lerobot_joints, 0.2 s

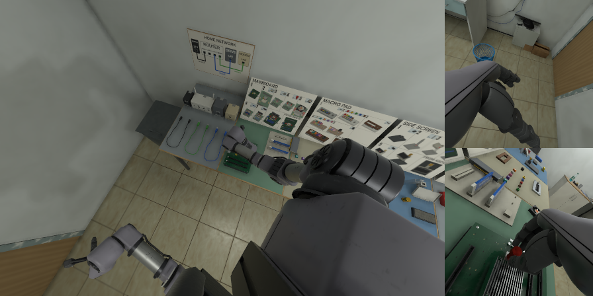R joints 0 12 69 4 -106 167, 247 -417 71, 0 -1 -100, -99 -16 1, 17, tips 14 30 124, 22 62 125, 5 62 125, -12 42 56, -28 39 51. L joints 5 2 94 -35 -81 149, 501 404 282, 75 17 -65, 52 -75 41, 96, tips 15 12 123, 26 -105 124, 5 -106 125, -16 -106 122, -40 -102 103. Torso joints 704. Base. Camera 193 -45 991, 21 -29 -93, -81 -59 0
{"right_j1.pos": 0.1, "right_j2.pos": 11.9, "right_j3.pos": 69.3, "right_j4.pos": 4.0, "right_j5.pos": -106.3, "right_j6.pos": 166.9, "right_grip.pos": 18, "right_thumb_x.pos": 14.4, "right_thumb_y.pos": 30.4, "right_thumb_z.pos": 124.5, "right_index_x.pos": 21.8, "right_index_y.pos": 62.4, "right_index_z.pos": 125.3, "right_middle_x.pos": 5.0, "right_middle_y.pos": 62.3, "right_middle_z.pos": 125.1, "right_ring_x.pos": -11.7, "right_ring_y.pos": 42.2, "right_ring_z.pos": 55.6, "right_little_x.pos": -27.5, "right_little_y.pos": 39.2, "right_little_z.pos": 50.9, "left_j1.pos": 4.9, "left_j2.pos": 1.6, "left_j3.pos": 94.1, "left_j4.pos": -34.8, "left_j5.pos": -80.9, "left_j6.pos": 148.9, "left_grip.pos": 100, "left_thumb_x.pos": 15.0, "left_thumb_y.pos": 12.0, "left_thumb_z.pos": 123.1, "left_index_x.pos": 25.9, "left_index_y.pos": -105.4, "left_index_z.pos": 124.4, "left_middle_x.pos": 5.0, "left_middle_y.pos": -106.2, "left_middle_z.pos": 125.3, "left_ring_x.pos": -16.1, "left_ring_y.pos": -106.3, "left_ring_z.pos": 121.7, "left_little_x.pos": -39.7, "left_little_y.pos": -102.0, "left_little_z.pos": 103.2, "t1.pos": 704.1, "forward.pos": 0.0, "left.pos": 0.0, "turn_left.pos": 0.0}

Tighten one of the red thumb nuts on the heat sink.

{"right_j1.pos": -0.6, "right_j2.pos": 11.0, "right_j3.pos": 70.0, "right_j4.pos": 0.2, "right_j5.pos": -105.3, "right_j6.pos": 162.6, "right_grip.pos": 17, "right_thumb_x.pos": 14.4, "right_thumb_y.pos": 31.0, "right_thumb_z.pos": 123.5, "right_index_x.pos": 21.8, "right_index_y.pos": 63.3, "right_index_z.pos": 124.8, "right_middle_x.pos": 5.0, "right_middle_y.pos": 63.2, "right_middle_z.pos": 124.6, "right_ring_x.pos": -11.6, "right_ring_y.pos": 42.2, "right_ring_z.pos": 55.5, "right_little_x.pos": -27.3, "right_little_y.pos": 39.3, "right_little_z.pos": 50.9, "left_j1.pos": 4.9, "left_j2.pos": 1.6, "left_j3.pos": 94.1, "left_j4.pos": -34.8, "left_j5.pos": -80.9, "left_j6.pos": 148.9, "left_grip.pos": 100, "left_thumb_x.pos": 15.0, "left_thumb_y.pos": 11.9, "left_thumb_z.pos": 123.1, "left_index_x.pos": 25.9, "left_index_y.pos": -105.4, "left_index_z.pos": 124.4, "left_middle_x.pos": 5.0, "left_middle_y.pos": -106.2, "left_middle_z.pos": 125.3, "left_ring_x.pos": -16.1, "left_ring_y.pos": -106.3, "left_ring_z.pos": 121.7, "left_little_x.pos": -39.7, "left_little_y.pos": -102.0, "left_little_z.pos": 103.2, "t1.pos": 704.0, "forward.pos": 0.1, "left.pos": 0.0, "turn_left.pos": 0.0}
